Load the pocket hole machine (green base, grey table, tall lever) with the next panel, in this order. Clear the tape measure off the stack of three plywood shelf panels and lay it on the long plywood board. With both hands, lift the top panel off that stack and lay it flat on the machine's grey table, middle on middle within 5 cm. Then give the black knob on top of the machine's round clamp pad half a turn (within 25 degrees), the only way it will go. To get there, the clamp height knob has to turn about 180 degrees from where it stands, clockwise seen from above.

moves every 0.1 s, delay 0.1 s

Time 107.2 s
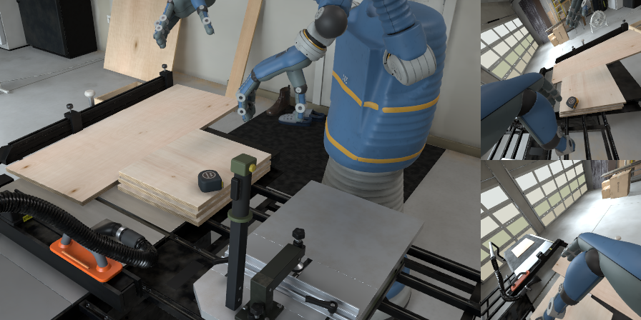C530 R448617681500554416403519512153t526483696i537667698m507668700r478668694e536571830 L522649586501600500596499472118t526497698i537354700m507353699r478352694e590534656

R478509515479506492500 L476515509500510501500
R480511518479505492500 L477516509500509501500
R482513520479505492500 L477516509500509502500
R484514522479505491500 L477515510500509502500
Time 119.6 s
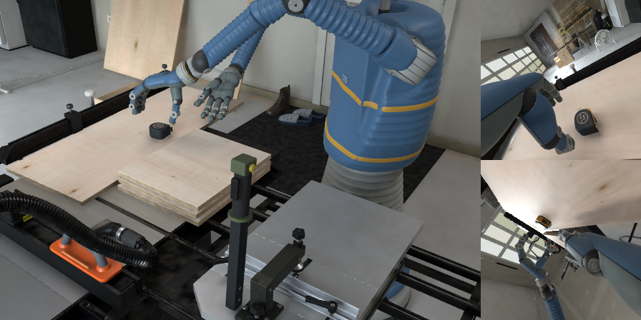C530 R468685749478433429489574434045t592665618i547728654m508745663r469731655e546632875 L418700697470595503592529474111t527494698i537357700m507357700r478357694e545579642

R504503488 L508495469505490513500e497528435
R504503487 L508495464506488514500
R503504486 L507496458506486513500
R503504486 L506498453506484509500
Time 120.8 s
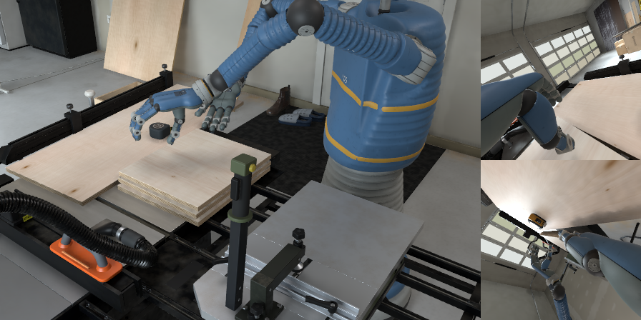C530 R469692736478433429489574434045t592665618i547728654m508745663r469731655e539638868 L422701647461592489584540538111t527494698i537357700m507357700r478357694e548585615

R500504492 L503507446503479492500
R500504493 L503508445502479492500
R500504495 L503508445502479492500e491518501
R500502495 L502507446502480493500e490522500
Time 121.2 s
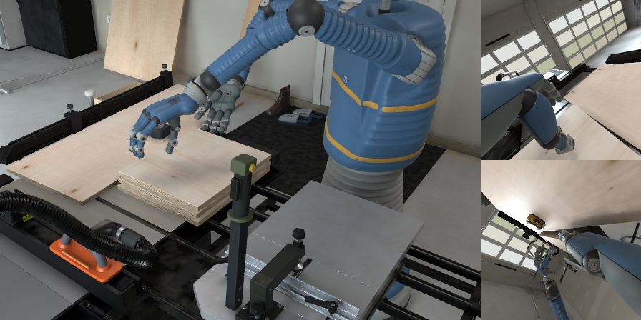C530 R469694734478433429489574434045t592665618i547728654m508745663r469731655e537639866 L424705628475596485575529560111t527494698i537357700m507357700r478357694e548587614

R500501495 L503507448502480494500e490524499
R501501495 L503507452501482495500e490524501
R501501497 L503505462501486496500
R501500498 L502502473500490497500
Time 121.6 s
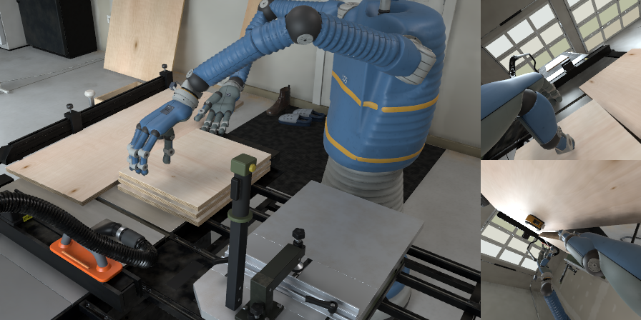C530 R469695732478433429489574434045t592665618i547728654m508745663r469731655e536640865 L425707611486598484561521576111t527494698i537357700m507357700r478357694e546592612

L502501486
hold
hold
hold
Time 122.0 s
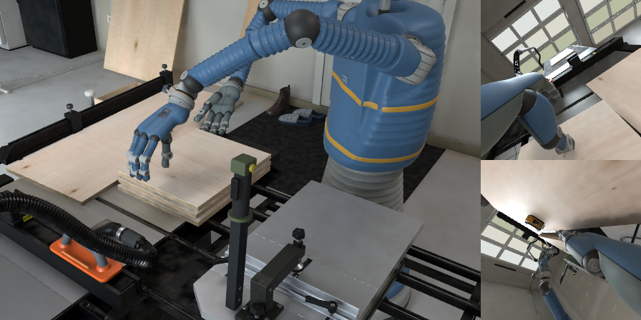C530 R469695732478433429489574434045t592665618i547728654m508745663r469731655e536640865 L425708608488598484558520579111t527494698i537357700m507357700r478357694e546593613

hold
hold
Lt516490502i501489498m500496500r500499500
Lt562457495i503471494m500474501r499488500
Lt588417471i506437475m500443493r498470497
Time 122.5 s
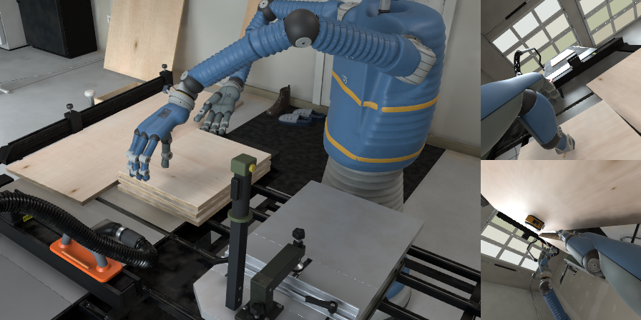C530 R468695732478433429489574434045t592665618i547728654m508745663r469731655e536640865 L425708608488598483558521579110t536489699i537351699m507355700r478356694e546593613

Lt570387441i508435466m501425480r495437481
Lt509383426i506452467m501429465r493430466
Lt478421447i504476478m501457471r494449467
Lt485469476i501491491m501488490r498485488
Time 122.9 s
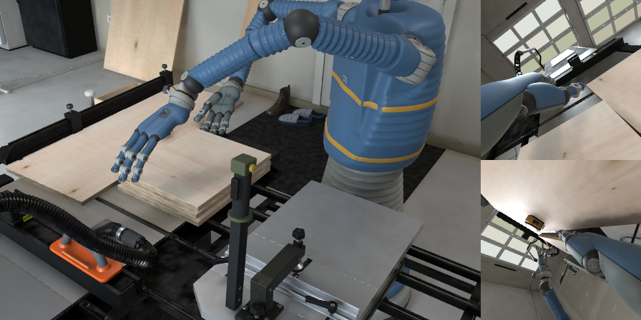C530 R468695732478433429489574434045t592665618i547728654m508745663r469731655e536640865 L425708608487598483558521579059t616358633i546280663m507267674r471283669e546593613

Lt494493495i500506505m500506504
Lt502502501i497538521m500529519r501516512
Lt501504504i496569518m500564521r503544520
Lt502506506i496571503m501578508r505572512
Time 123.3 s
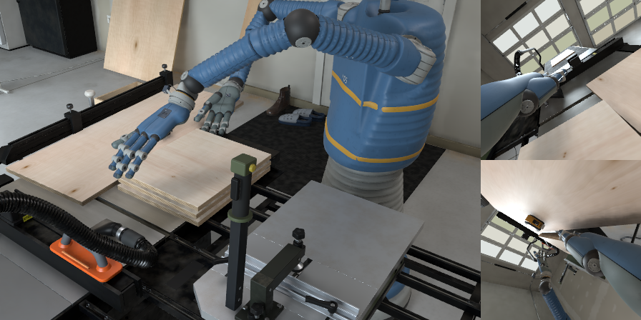C530 R468695732478433429489574434045t592665618i547728654m508745663r469731655e536640865 L425708608488598483558521579025t603341621i544300675m508280682r471286670e546593613

Lt504505504i498553490m501569490r504573495
Li499527491m500539486r503548489
Lt501502501i500513495r501520493
Lr500509497
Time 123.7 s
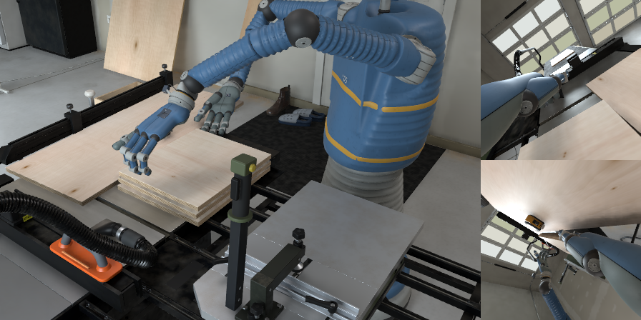C530 R468695732478433429489574434045t592665618i547728654m508745663r469731655e536640865 L425708608488598483558521579000t607347626i541368669m508362678r476368672e546593613

L501499499m500501500
R501499498 L501505499499500501500r500503498
R500499497 L502514499497500502500
R499499496 L502525500495500504500
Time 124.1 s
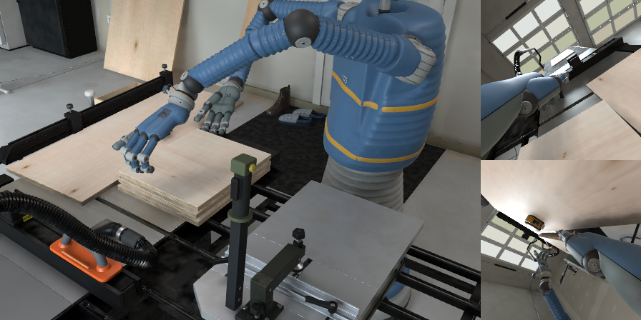C530 R468695732478433429489574434045t592665618i547728654m508745663r469731655e536640865 L425709608487598483558522579000t606348627i541371667m508364677r476374669e545594614

R499499495 L502533500494500505500e485529515
R498499494 L502537500493500506500e484534516
R498500493 L502537500493500506500
R498499493 L504534502494500505500
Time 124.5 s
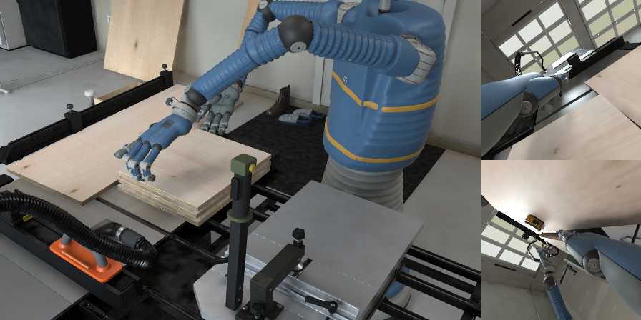C530 R467695730478433429489574434045t592665618i547728654m508745663r469731655e535641863 L424722607481595474556532576000t606348627i541371667m508365677r476374669e541602618

R498500493 L506529505495500504500
R498499493 L508521508
R498499493 L510514510
R499499494 L510507510
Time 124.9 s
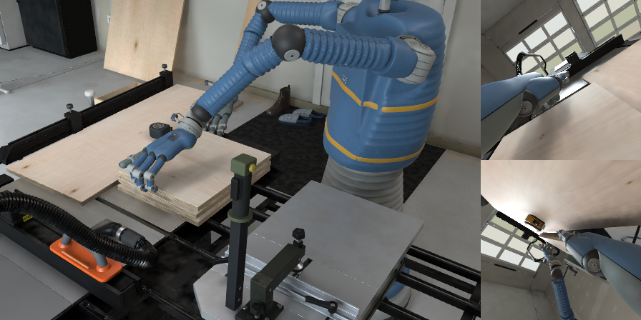C530 R466696728478433429489574434045t592665618i547728654m508745663r469731655e534641861 L426731609477593470555538575000t606348627i541371667m508365677r476374669e538608623

R500499496 L510503510
L511502512
R501498499 L511501512r500504499
R501494499 L508498504502499498500r500505499
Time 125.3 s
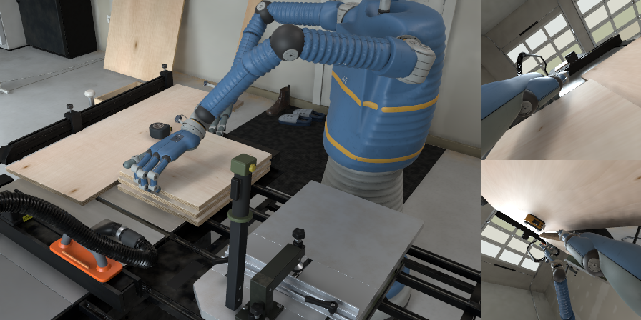C530 R466696727478433429489574434045t592665618i547729654m508745663r469731655e533642861 L428732612477592470555538574000t606348627i541369667m508365677r476370670e538606624

R501490499 L504494490504499497500r500506498e503503487
R501486499i500500501 L509490472507499495500i499502500r500507498e510496469
R501483499499500501500i500500501m500500499 L519487457509499494500e518488454
R502480498m500500499 L533487448510500494500r500500501
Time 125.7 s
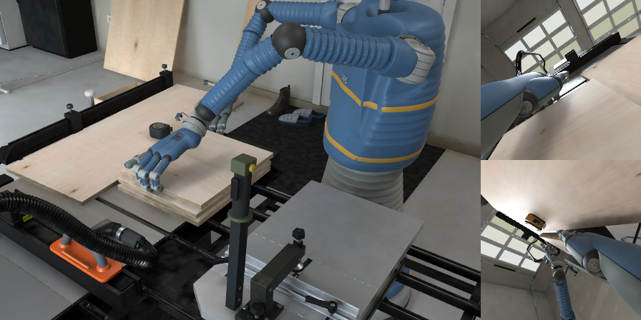C530 R465694727478434428489575434048t592665618i547732650m508747661r469731655e534640862 L431730608481595474556532576000t606348627i541371667m508365677r476376668e541603616

R502478498i499495506m500498502 L542488447510500494500r500498501
R501478497498500501500i499494508m500497504 L548491448510500494500i501499500r500497501
R500480497i499493509m500496505 L549492450509499493500e535486448
R498481493497499501500i499492510m500496505 L548494449509499493500e536491449
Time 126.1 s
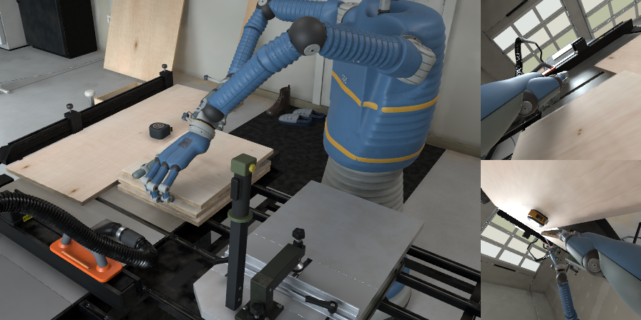C530 R466688727478434428489575435049t592665618i547733649m508747660r469731655e535636864 L445727591488598485559519579000t606348627i541371667m508365677r476374669e555593595

R498482488497498501500m500496505 L546496451508499493500e536495453
R497485479496497501500 L538507460507499494500
R497489471496497501500i499493508 L527520473
R496493464496496500500i499493508m499497503 L515529488502499497500
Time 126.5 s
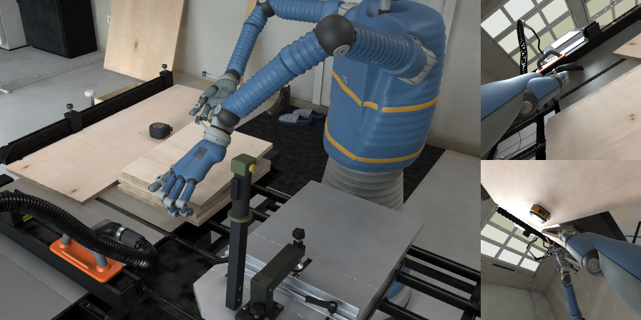C530 R465684723480434428490575435046t592665618i547731652m508745663r469731655e532634861 L461728576495600495559507580000t606348627i541370667m508365677r476374669e567591580

R495496462496496500500i499492508 L507528496
R496498462496496500500i499493508m499499501 L503518501
R498498462496497500500 L502507502499500500500
R499496462496497500500m500500499
